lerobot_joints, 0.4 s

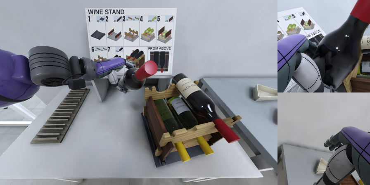R joints 118 102 -55 136 -119 90 -119, 388 -440 395, 32 -22 -92, 76 -52 38, 96, tips 15 -12 123, 21 106 124, 4 106 125, -13 107 122. L joints 117 63 -86 132 59 -32 53, 464 33 298, 19 -50 -84, -70 53 -48, 66, tips 17 -5 124, 21 -86 125, 4 -87 125, -13 -85 122. Torso joints 425. Base. Head 0 43. Camera 172 0 512, 73 0 -68, 0 -100 0
{"right_j1.pos": 118.2, "right_j2.pos": 101.9, "right_j3.pos": -55.3, "right_j4.pos": 136.2, "right_j5.pos": -118.6, "right_j6.pos": 90.1, "right_j7.pos": -118.7, "right_grip.pos": 100, "right_thumb_x.pos": 15.0, "right_thumb_y.pos": -12.0, "right_thumb_z.pos": 123.1, "right_index_x.pos": 21.1, "right_index_y.pos": 105.6, "right_index_z.pos": 124.2, "right_middle_x.pos": 4.0, "right_middle_y.pos": 106.3, "right_middle_z.pos": 125.3, "right_ring_x.pos": -12.5, "right_ring_y.pos": 106.7, "right_ring_z.pos": 121.6, "left_j1.pos": 116.9, "left_j2.pos": 62.6, "left_j3.pos": -85.8, "left_j4.pos": 132.3, "left_j5.pos": 59.2, "left_j6.pos": -31.7, "left_j7.pos": 53.0, "left_grip.pos": 69, "left_thumb_x.pos": 17.0, "left_thumb_y.pos": -5.3, "left_thumb_z.pos": 124.2, "left_index_x.pos": 20.6, "left_index_y.pos": -85.9, "left_index_z.pos": 125.1, "left_middle_x.pos": 3.7, "left_middle_y.pos": -86.8, "left_middle_z.pos": 125.2, "left_ring_x.pos": -13.1, "left_ring_y.pos": -85.0, "left_ring_z.pos": 121.7, "t1.pos": 424.8, "forward.pos": 0.0, "left.pos": 0.0, "turn_left.pos": 0.0, "pan.pos": 0.1, "tilt.pos": 43.1}

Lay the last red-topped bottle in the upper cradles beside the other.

{"right_j1.pos": 118.1, "right_j2.pos": 102.1, "right_j3.pos": -55.5, "right_j4.pos": 136.3, "right_j5.pos": -118.7, "right_j6.pos": 89.8, "right_j7.pos": -118.7, "right_grip.pos": 100, "right_thumb_x.pos": 14.9, "right_thumb_y.pos": -12.0, "right_thumb_z.pos": 123.1, "right_index_x.pos": 21.1, "right_index_y.pos": 105.6, "right_index_z.pos": 124.3, "right_middle_x.pos": 3.9, "right_middle_y.pos": 106.3, "right_middle_z.pos": 125.3, "right_ring_x.pos": -12.6, "right_ring_y.pos": 106.7, "right_ring_z.pos": 121.6, "left_j1.pos": 120.7, "left_j2.pos": 51.7, "left_j3.pos": -82.8, "left_j4.pos": 135.5, "left_j5.pos": 47.5, "left_j6.pos": -42.3, "left_j7.pos": 53.4, "left_grip.pos": 53, "left_thumb_x.pos": 17.8, "left_thumb_y.pos": -47.2, "left_thumb_z.pos": 115.2, "left_index_x.pos": 20.3, "left_index_y.pos": -61.9, "left_index_z.pos": 121.9, "left_middle_x.pos": 3.9, "left_middle_y.pos": -75.6, "left_middle_z.pos": 123.2, "left_ring_x.pos": -12.8, "left_ring_y.pos": -81.1, "left_ring_z.pos": 121.5, "t1.pos": 425.8, "forward.pos": 0.0, "left.pos": 0.1, "turn_left.pos": 0.0, "pan.pos": 0.1, "tilt.pos": 43.0}
